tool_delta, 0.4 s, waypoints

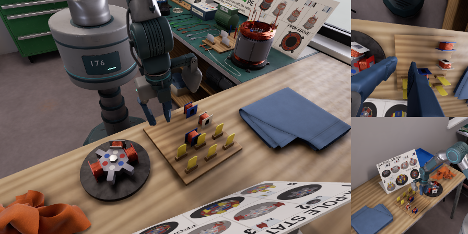R -17 447 444, 11 99 4, 94 -12 33, 30. Camera 1358, 2 71 70, 100 -3 0

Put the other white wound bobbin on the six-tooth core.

R500588512499488593500
